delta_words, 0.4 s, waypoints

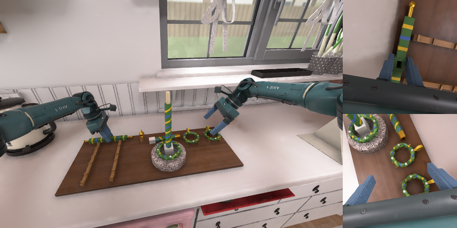R 173 345 492, -59 80 0, -1 -1 100, 110. L -300 427 495, 25 97 4, 15 0 -99, 25. Base. Head 0 31. Camera 460, 0 51 86, 100 0 0

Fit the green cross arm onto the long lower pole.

R right 0 open 1 L up 3 close 25 E500499
